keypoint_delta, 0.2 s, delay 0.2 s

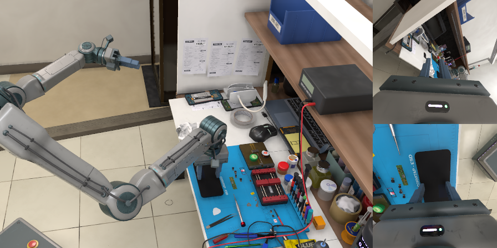R 106 1014 924, 0 100 0, -98 0 -17, 54. L -177 858 1370, 97 11 -23, -4 -83 -56, 22. Camera 1040, 2 65 76, 100 -3 0

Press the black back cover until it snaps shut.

R496427512536500506465501493 L498499500500499499501499499
